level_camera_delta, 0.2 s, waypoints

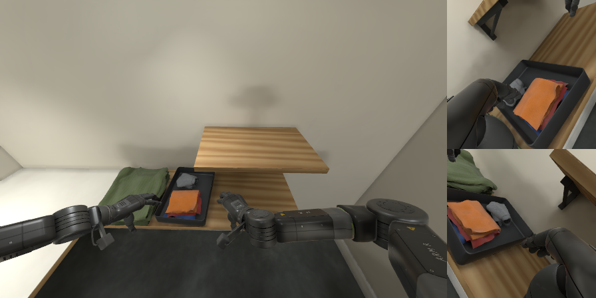R 12 541 326, -14 96 26, -45 -30 84, 96, tips 15 -12 123, 22 105 124, 4 106 126, -13 107 122, -28 104 102. L -292 537 316, 13 97 21, -52 24 -82, 96, tips 15 12 123, 21 -106 124, 4 -106 125, -13 -107 122, -27 -102 104. Base. Head 0 35. Camera 706, 0 58 81, 100 0 0

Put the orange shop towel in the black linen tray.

R522501485499502500500t500501501i500500500m500500500r500500500l500500500 L498502484500498500500t500500500i500500500m500500500r500500500l499498499 B500500500
